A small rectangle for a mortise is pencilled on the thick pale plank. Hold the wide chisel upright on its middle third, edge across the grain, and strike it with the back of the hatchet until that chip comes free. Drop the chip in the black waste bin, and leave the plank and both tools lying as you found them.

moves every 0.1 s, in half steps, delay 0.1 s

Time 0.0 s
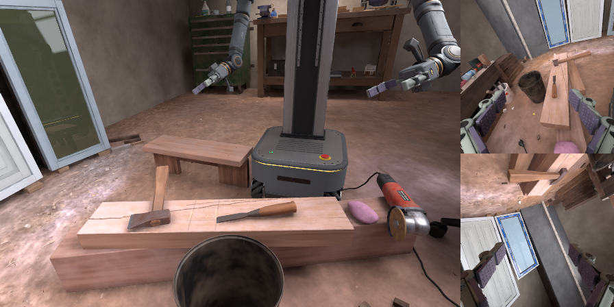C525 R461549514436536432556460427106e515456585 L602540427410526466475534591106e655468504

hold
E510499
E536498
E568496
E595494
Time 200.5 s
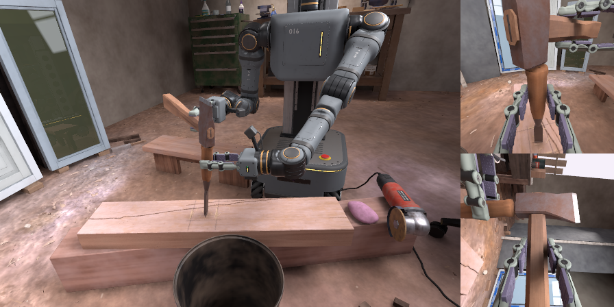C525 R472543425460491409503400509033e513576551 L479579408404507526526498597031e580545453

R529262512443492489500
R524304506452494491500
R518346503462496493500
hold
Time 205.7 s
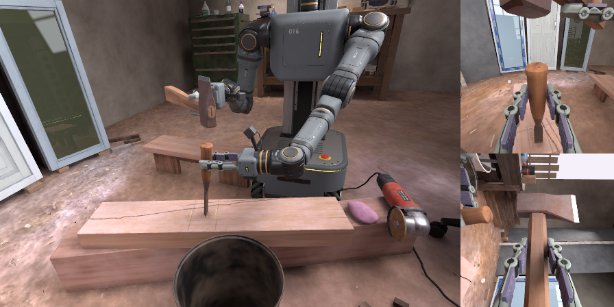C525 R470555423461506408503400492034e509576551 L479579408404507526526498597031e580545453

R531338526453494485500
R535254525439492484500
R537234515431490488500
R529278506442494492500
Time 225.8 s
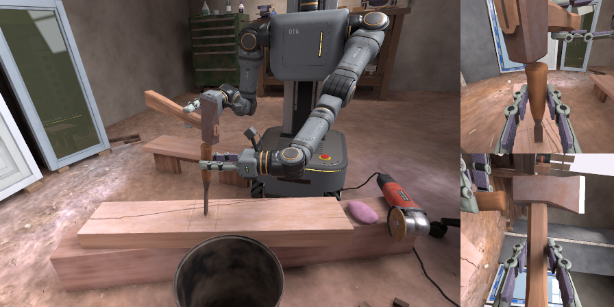C525 R467556421455505411508401490036e513577547 L480580408404506526526498597031e581544452

R533284532447492472500
R537230524438492474500
R532258512445492476500
R525302505455494481500
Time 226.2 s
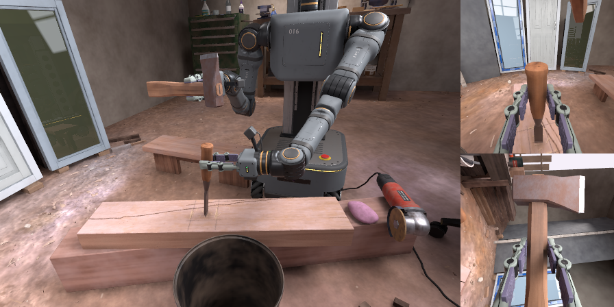C525 R471523425457487410493402518033e509577541 L479580408404507526526499597031e580544452

R520344501463496487500
R514404501
R494564500511502506500
R475732498551506522500
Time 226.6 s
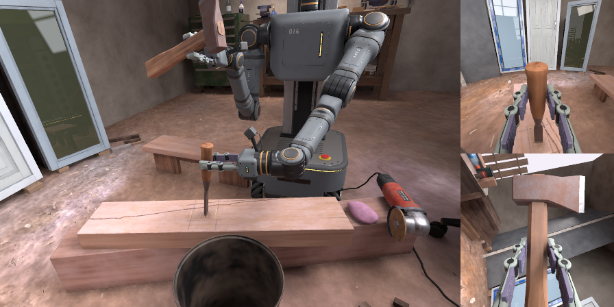C525 R473506425458477412488406531033e513578529 L479580408404506526526499597031e580544452

R453870483594510538500
R449882475605510541500
R479668494546506516500
R517410520471498485500 L503498503
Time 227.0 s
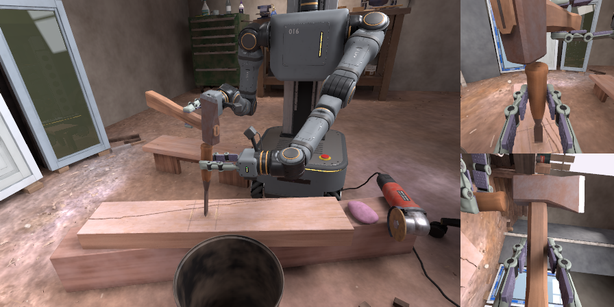C525 R467556421455506411507401490037e513577547 L480580408404506526526498597031e581545452

R533282532447492472500
R537228524436490476500
R532258512443492478500
R525304505454494484500
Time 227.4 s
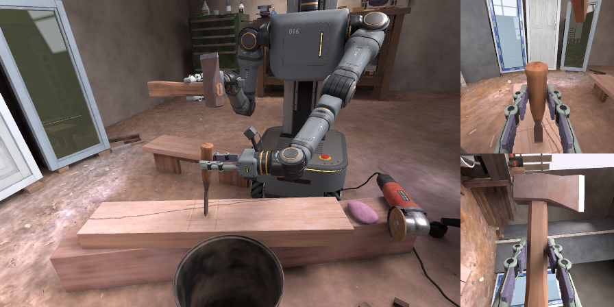C525 R471523425458487410493402518033e509577541 L479580408404507526526499597031e580544452

R520344501464496489500
R514404501
R494562500511502506500
R475732498551506522500
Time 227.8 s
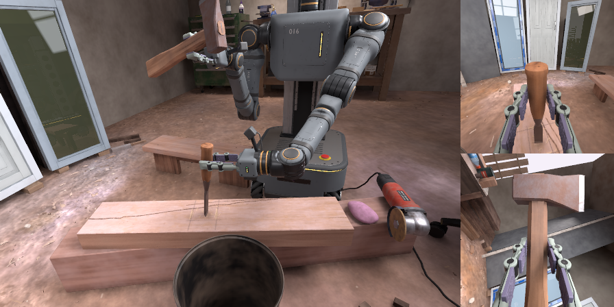C525 R473506425458477412489405530033e513578529 L479580408404506526526499597031e580544452

R453870483592510536500
R449882475605512541500
R478668493546506516500
R517410520471496485500 L503498503
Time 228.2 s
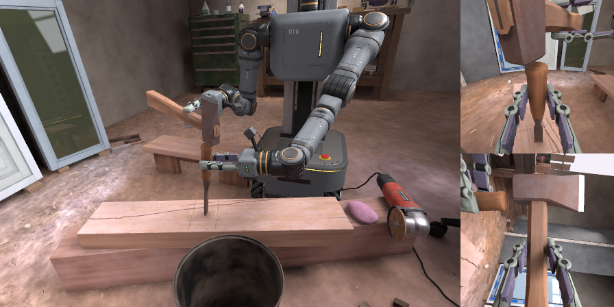C525 R467555422455506411508401489035e511577547 L479580408404507526526498597031e580544452

R533282532444492472500
R537228524435490474500
R533258511443492478500
R527300503453494483500
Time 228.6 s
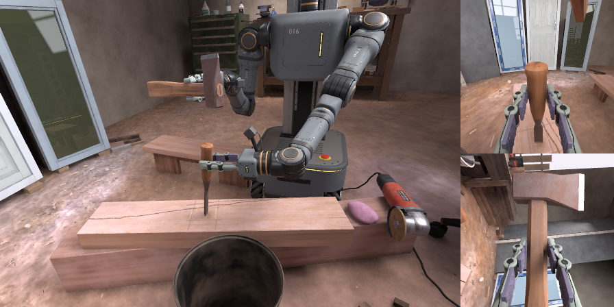C525 R471523425458487410493402518033e509577541 L479580408404507526526499597031e580544452

R521344500463496487500
hold
R494564502511502506500
R473732500552506521500
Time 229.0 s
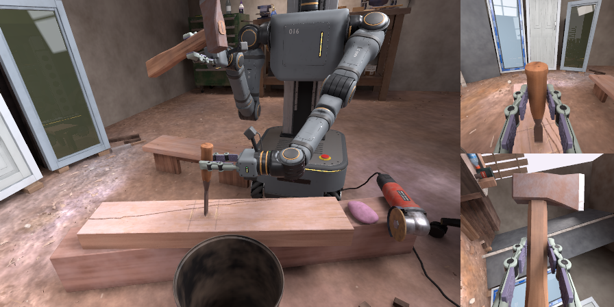C525 R474506425458477412488406531033e513578529 L479580408404506526526499597031e580544452

R453870483594510538500
R449882475605512541500
R479668494546506516500
R516422521473496487500
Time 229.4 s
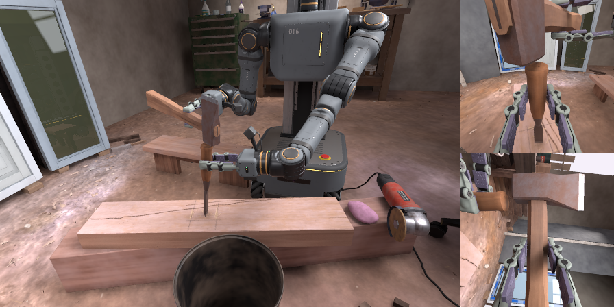C525 R467556422454506411507401490037e513577547 L480580408404507526526498597031e580544452

R526352533460494479500
R522364523467494486500
hold
hold
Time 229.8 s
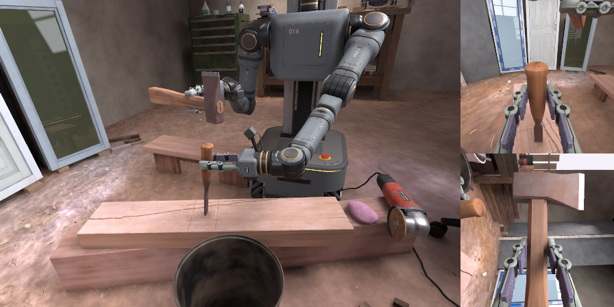C525 R470540426457496410498400505033e510576549 L479580408404507526526499597031e580544452

hold
hold
hold
R507454499486498496500
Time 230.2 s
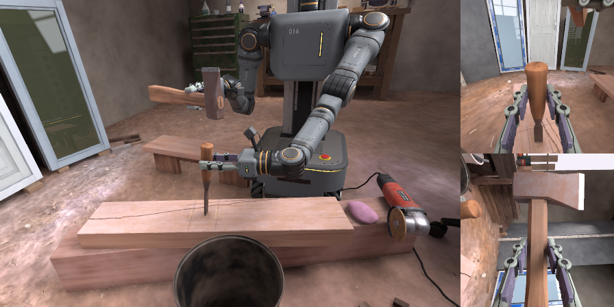C525 R470538426457496410498400506033e509576549 L479580408404507526526498597031e580544452

R513412499476496494500
R523350499461492489500
R528314499454490487500
R528314499454490487500
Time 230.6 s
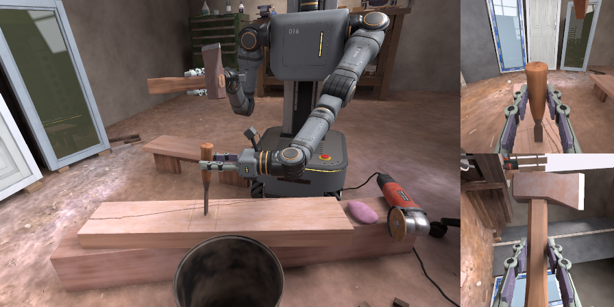C525 R472520425459484410493403521033e508577541 L479580408404507526526499597031e580544452

R523368502467494492500
R500538503504500505500
R477720501548504519500
R453866483593510533500
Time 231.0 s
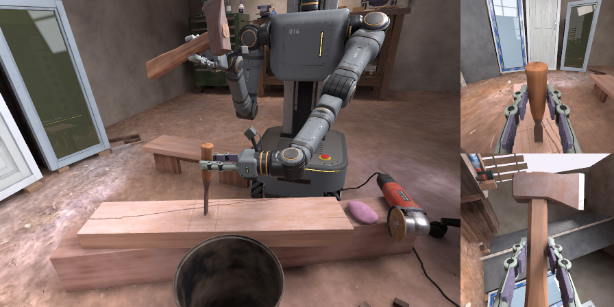C525 R473517425461480410493403524033e509577539 L479580408404506526526499597031e580544452

R448884474607510537500
R478670493547506515500
R517412520471496488500
R533284532448492474500
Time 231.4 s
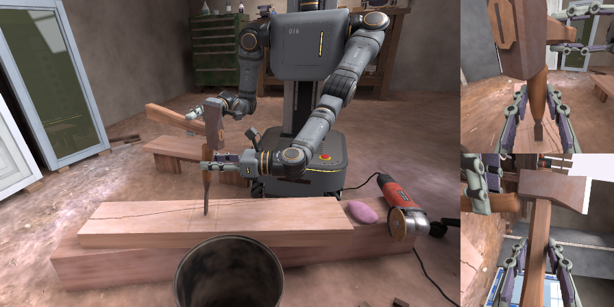C525 R469554423458503409504400495034e510576550 L479580408404506526526499597031e580544452

R538230523436490476500
R535260512445492479500
R525302505454494484500
R520344501463496487500
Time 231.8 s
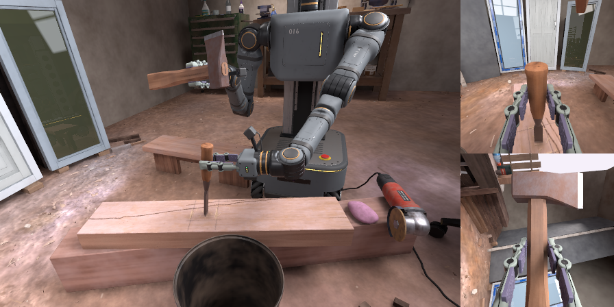C525 R473519425461482410493403523034e507577543 L479580408404507526526499597031e580544452

R513404499
R494564500512502505500
R473734500551506519500
R452870484595510534500
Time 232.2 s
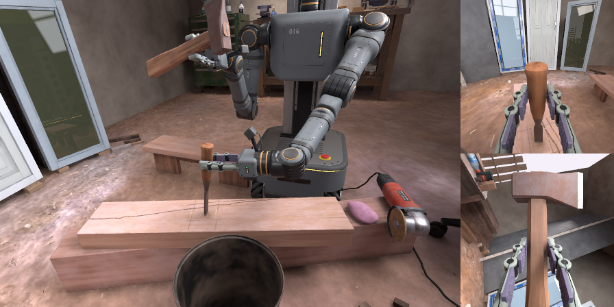C525 R473517425461480410493403524033e509577539 L479580408404507526526499597031e580544452

R448884477607510537500
R478668493547506515500
R517412520470496487500
R535280531442492476500
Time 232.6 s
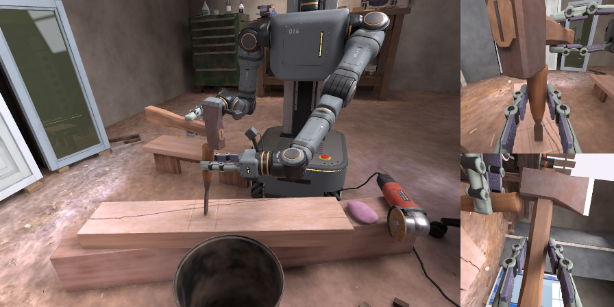C525 R468554423458504409503400494034e510576550 L479580408404506526526499597031e580544452

R538230523435490477500
R533260511443492480500
R525302505454494484500
R520344501463496487500
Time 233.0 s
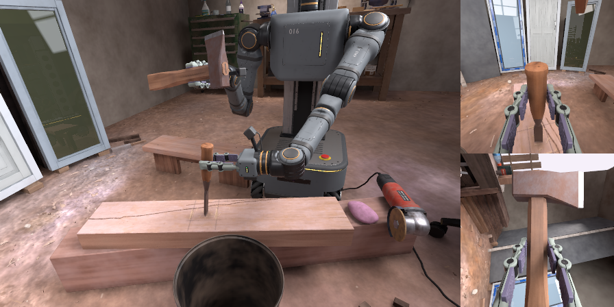C525 R473519425461482410493403523034e506577543 L479580408404507526526499597031e580544452

hold
R496564501512502505500
R475732498551506519500
R452870484594512535500
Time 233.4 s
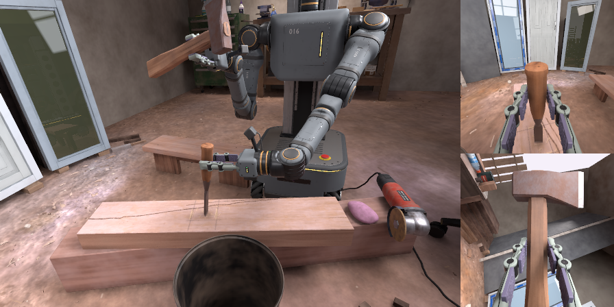C525 R473517425461481410492403524033e508577540 L479580408404507526526499597031e580544452

R446884475605512538500
R478670493547506515500
R517412520470496487500
R533272532445492473500
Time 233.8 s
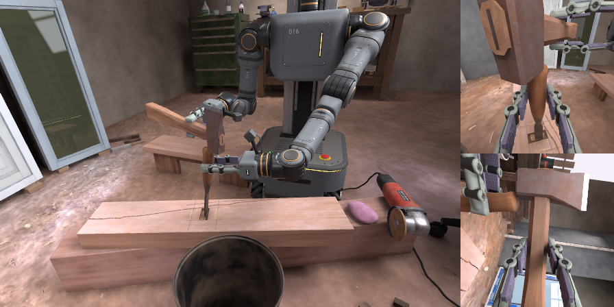C525 R468555423458504409504400494034e510576550 L479581408404507526526497597031e580544452

R539222524434492476500
R533262511445492479500
R527300503453494483500
R520342501460496487500
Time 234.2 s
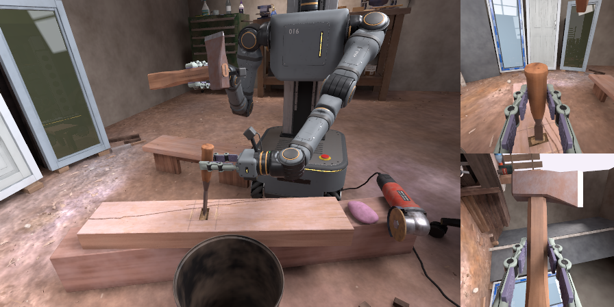C525 R473515425461481410492403524034e507577539 L479580408404507526526498597031e580544452

R514402501
R496564501511502506500
R476732500552506521500
R452870484594510535500
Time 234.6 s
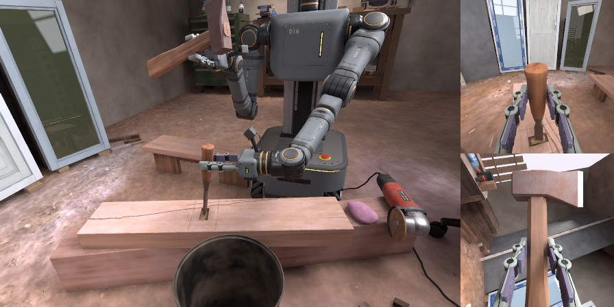C525 R473517425461481410493403524034e509577539 L479580408404507526526498597031e580544452

R448882477604510537500
R478668493546506513500
R518410521470496487500
R536270532439492476500
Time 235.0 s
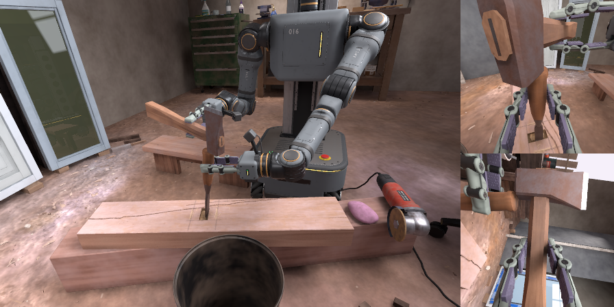C525 R468557422458507409505401490034e510576549 L479582408404508526526497597031e580544452

R541222523429490477500
R535262510439492479500
R527300503449496484500
R521342503460496487500
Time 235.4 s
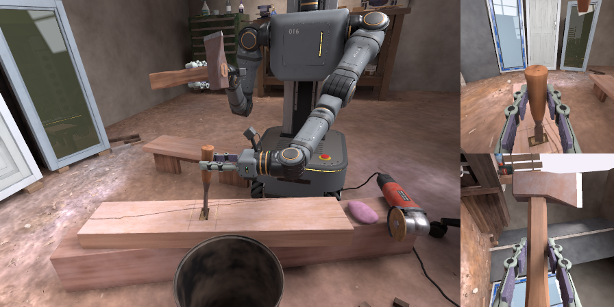C525 R473516425461480410492403525034e508577539 L479580408404507526526498597031e580544452

R514402501
R496564501512500505500
R475732498551506519500
R452870484594510535500
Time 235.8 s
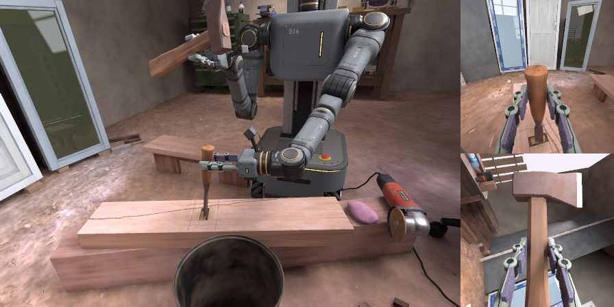C525 R473517425461481410492403524034e508577540 L479580408404507526526498597031e580544452

R448882477605512539500
R479668494547506515500
R517410520470496487500
R536272532441492475500
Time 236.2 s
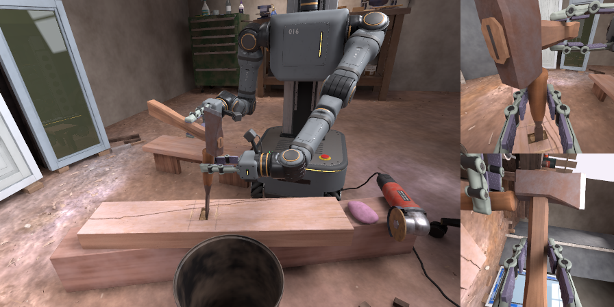C525 R468555423458506409504400491034e510576550 L479581408404507526526497597031e580544452

R541220523428490475500
R535260510438492477500
R527300503449494484500
R521342500461496489500
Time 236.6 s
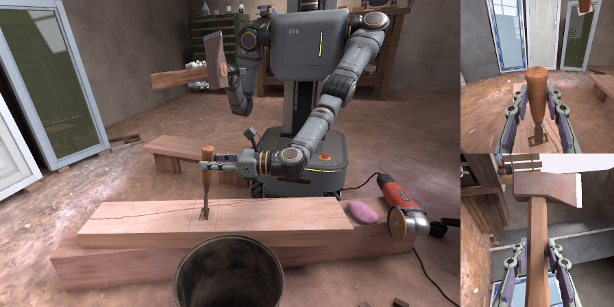C525 R473515425461480410491404525034e507577539 L479580408404507526526498597031e580544452

hold
R496564501511502506500
R474732501551506519500
R452870484593510533500
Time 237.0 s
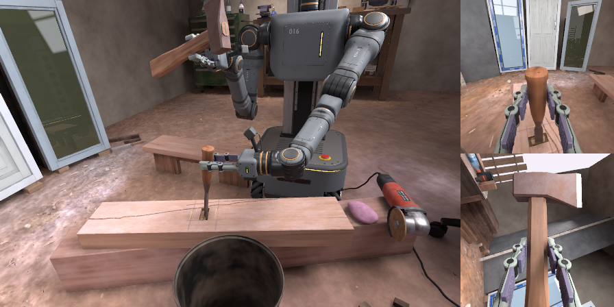C525 R473517425461480410493403524034e509577540 L479580408404507526526498597031e580544452

R448882477607512537500
R478668493547506515500
R517422520474496488500
R530340532456492480500
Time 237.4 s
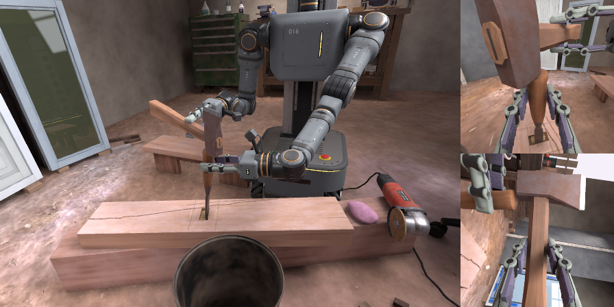C525 R468555423458507410504401491034e509576550 L479581408404507526526498597031e580544452

R525354523458494486500
R514434509
hold
hold
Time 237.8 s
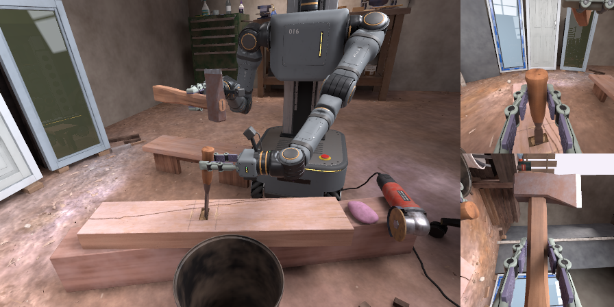C525 R471539425460494408499400507034e506575551 L479580408404507526526498597031e580544452

hold
hold
R484502500500500494500 L504488502498502501500
R462516502508500488500 L504482502498504501500
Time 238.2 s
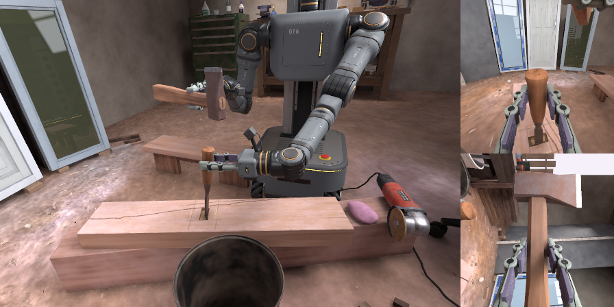C525 R471538425460494408498400507034e505575551 L479580408404507526526498596031e580544452

R429536501517502480500 L506474500498506501500
R403550502526504475500 L507470502500506500500
R388564502530508471500 L510462502498508501500
R385574505532510470500 L515460502500510503500
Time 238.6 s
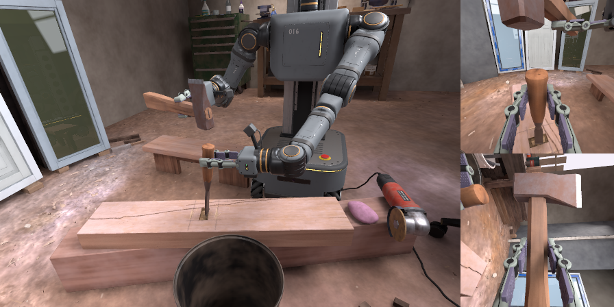C525 R457547425460511409485401494034e475561555 L480576408405507529529498596031e580544452

R395590507528512471500 L525464505502510509500
R410604506525512473500 L536476508507508515500
R431618507517514477500 L545490512513506521500
R448626508513514481500 L549500513515502524500
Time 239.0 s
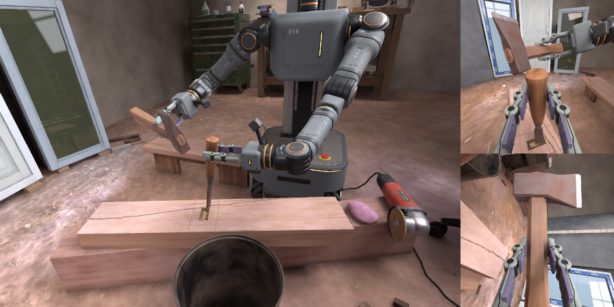C525 R442564426458532415470407480034e466553555 L484573408406501534534497594031e582546452

R463632509507514483500 L552506514515500527500
R470636508507514483500 L553508515515498527500
R474636507507516481500 L556508515515498527500
R476634505510516478500 L557508514514498525500
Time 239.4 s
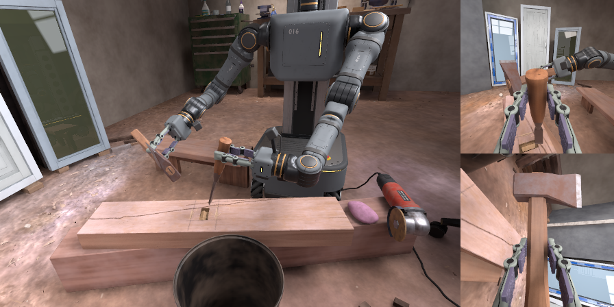C525 R435586427454541421460411477034e477563551 L492575410407485533534494594031e586552455

R481618506512514471500 L560508514512498526500
R485600505517512464500 L563510514512496526500
R490576504517510459500 L567510516511496528500
R491560502517510456500 L567508516511494528500
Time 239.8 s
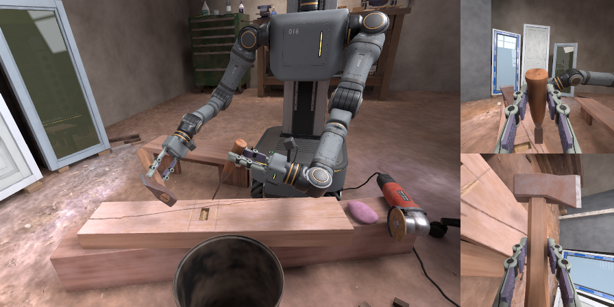C525 R431605427457557430443423472034e481568544 L502577412409470529533492594031e591557458

R493548504516510454500 L563506514510494526500
R491540505516512454500 L556506512508496522500
R494530505514512456500 L538502510
R497530508516512457500 L521500506502500509500
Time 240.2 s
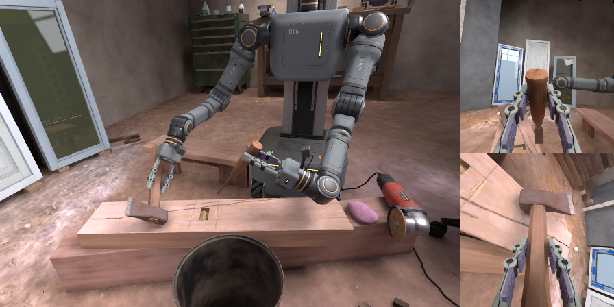C525 R430612427470572437423443471034e478566538 L511579414413458525531491595031e594561461

R499530508520512456500
R500522506520514456500
R500518506517514456500
R500518506516514457500
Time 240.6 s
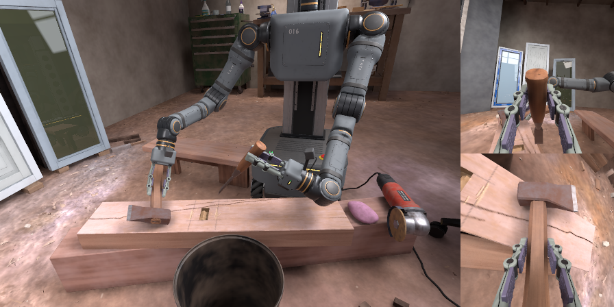C525 R429617428486583447409468473034e475564530 L512579414414456525531492595031e595561460

R500518506516514457500 L501496502501500502500
R498518504517512459500
R498518504516510467500
R500516503516506476500
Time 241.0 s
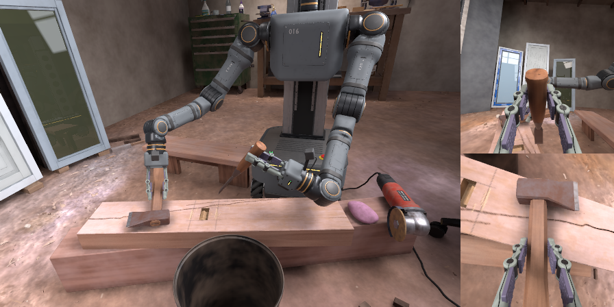C525 R429621429505589454403494478034e472560521 L512579414414456525531491595031e595561460

R501510502
R500506500509500498520 L503494503
R500502500506500500500
hold
